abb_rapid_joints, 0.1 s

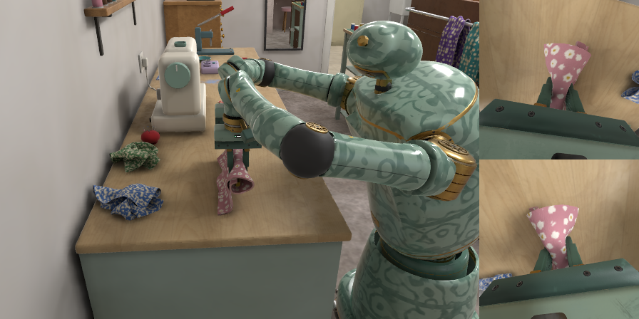R joints 123 29 -80 101 145 -128 31, 565 -106 213, 0 1 -100, -100 2 0, 25. L joints 132 19 -91 93 144 -114 21, 567 45 213, 0 0 -100, 100 -3 0, 24. Torso joints 66. Base. Camera 622 902 686, -6 -89 -46, -100 7 0
T_ROB_R: MoveAbsJ [123.4,29.0,-79.6,101.0,145.4,-128.0,30.5], vmax, fine, tool0;
T_ROB_R: g_MoveTo 24.7;
T_ROB_L: MoveAbsJ [132.3,18.8,-91.2,93.5,143.9,-114.2,21.2], vmax, fine, tool0;
T_ROB_L: g_MoveTo 23.6;
Set_torso [65.9];
Set_base [0.0,0.0,0.0];

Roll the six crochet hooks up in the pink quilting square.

T_ROB_R: MoveAbsJ [127.2,30.1,-80.9,105.9,150.3,-126.8,34.5], vmax, fine, tool0;
T_ROB_R: g_MoveTo 20.2;
T_ROB_L: MoveAbsJ [135.5,20.5,-91.3,99.4,147.9,-113.7,25.1], vmax, fine, tool0;
T_ROB_L: g_MoveTo 19.2;
Set_base [0.1,0.0,0.0];
